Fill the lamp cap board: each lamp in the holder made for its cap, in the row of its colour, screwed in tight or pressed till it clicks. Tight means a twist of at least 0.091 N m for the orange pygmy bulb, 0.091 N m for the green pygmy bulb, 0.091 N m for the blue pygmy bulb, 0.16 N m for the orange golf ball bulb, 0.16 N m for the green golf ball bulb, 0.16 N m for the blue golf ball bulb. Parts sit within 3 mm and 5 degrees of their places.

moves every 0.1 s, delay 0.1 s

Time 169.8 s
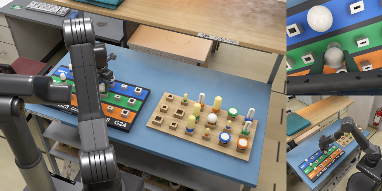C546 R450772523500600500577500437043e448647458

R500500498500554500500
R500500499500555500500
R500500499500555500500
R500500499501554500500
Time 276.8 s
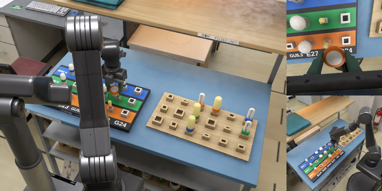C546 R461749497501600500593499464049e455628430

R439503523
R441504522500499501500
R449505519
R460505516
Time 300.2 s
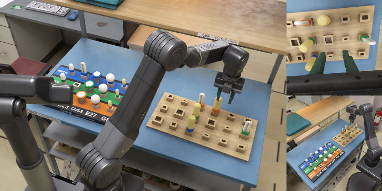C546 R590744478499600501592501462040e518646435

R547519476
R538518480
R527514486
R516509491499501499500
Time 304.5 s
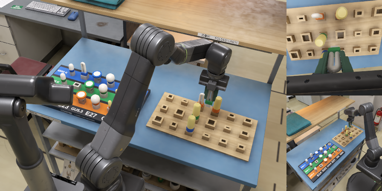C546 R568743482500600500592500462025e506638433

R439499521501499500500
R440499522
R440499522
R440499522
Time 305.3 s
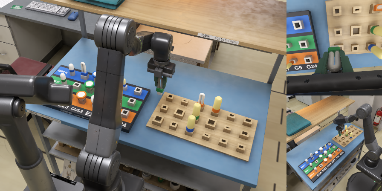C546 R515742501501600500593499463025e480630434

R440499522
R440499522
R441499522
R441499521
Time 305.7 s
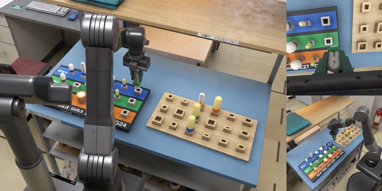C546 R489742510501600500593499463025e469631436

R441499521
R440499522500499501500
R440500522
R441500521
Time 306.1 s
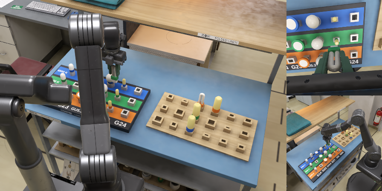C546 R462742519500600500593500464025e458633441

R441500521
R441500521
R441500522
R443501521
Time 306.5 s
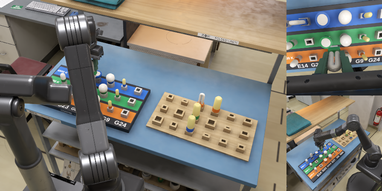C546 R436743528500600499593499464025e446638447

R451501517501499500500
R462500513
R475499508
R486500505500500501500
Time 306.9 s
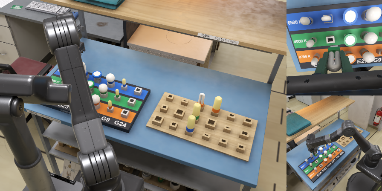C546 R416743535501600500594499465025e435646452

R494499502
hold
R500499498
hold
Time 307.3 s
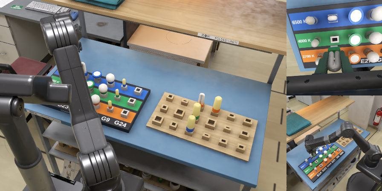C546 R413744536500600500594500465025e433648454

hold
hold
R502499498
R503499498
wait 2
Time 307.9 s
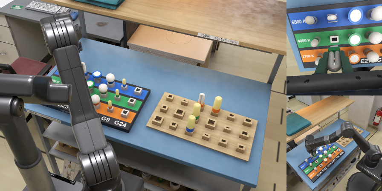C546 R413744536500600500594500465025e433647454

hold
R501510499
R500522499
R500532499
R500536499
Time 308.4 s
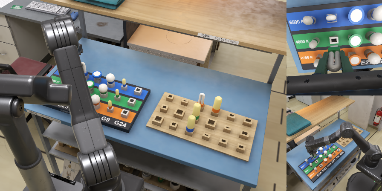C546 R413750536500600500594500465025e432650457

R501531498
R501521498
R501513498
R501509499
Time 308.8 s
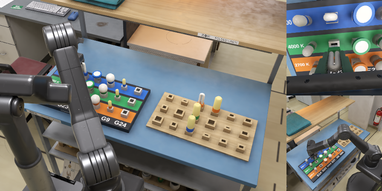C546 R413762536500600500594500465025e431654460

R500507499
R500507499
R500510499
R501514498
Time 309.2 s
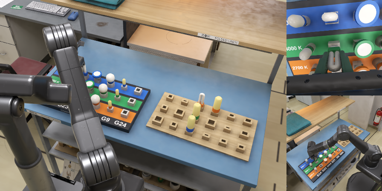C546 R413766536500600500594500465025e430656461

R501515498
R500512498
R500504498
R500498498
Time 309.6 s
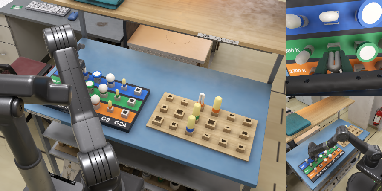C546 R413770536500600500594500465025e429658463

R501496498
hold
hold
R500496498500500500515
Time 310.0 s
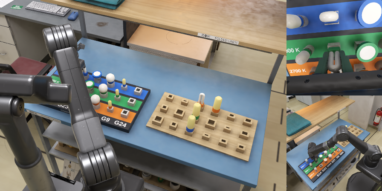C546 R413770536500600500594500465025e430657462

hold
hold
hold
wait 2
R501494499
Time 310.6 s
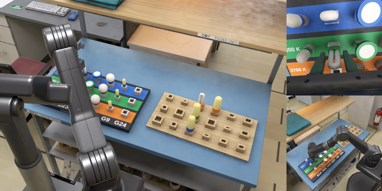C546 R413769536500600500594500465040e430657462

R501483499
R501470499
R501459499
R509454497
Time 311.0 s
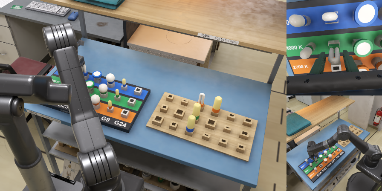C546 R413762536500600500594500465040e431654459

R523454494
R540465490
R554480487500501500500
R561492486
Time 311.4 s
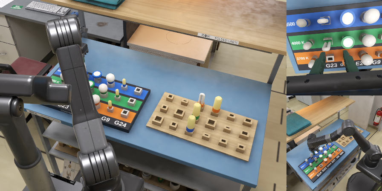C546 R423744534500600500594500465040e438644452

R563497486
R563499486
R563499486
R563499485
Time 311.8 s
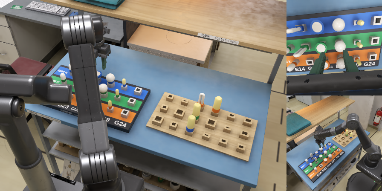C546 R450742530500600501593501464040e451638448

R564499485500501499500
R564499485
R563500485
R563499486
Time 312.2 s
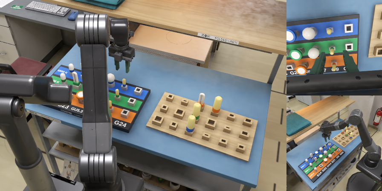C546 R482742524500600500593500463040e466636445

R563499486
R563499486500501500500
R563500485
R563501486
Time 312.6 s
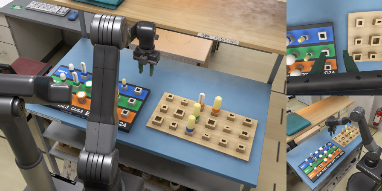C546 R506742519499600500593501463040e476636445

R562503486
R562506486
R562510486501501498500
R561514487504501498500
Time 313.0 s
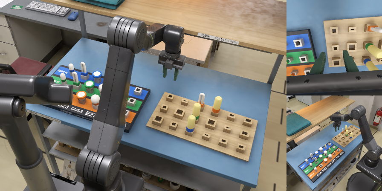C546 R534744514499600500593501463040e489640446

R560517488506501497500
R554517489507500496500
R544515492506500497500
R531512494505501498500
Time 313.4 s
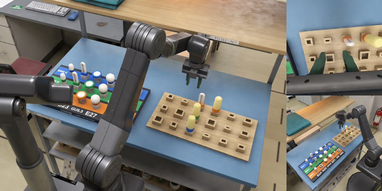C546 R560751509503600508592501462040e503645447

R520508497503501498500
R509504498502500498500
R503501499
R499499499
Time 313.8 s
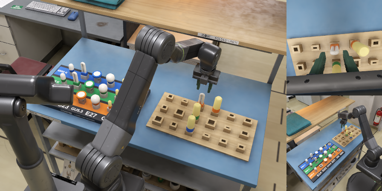C546 R570756508505599513592501461040e509649447

hold
hold
hold
hold
R498499500
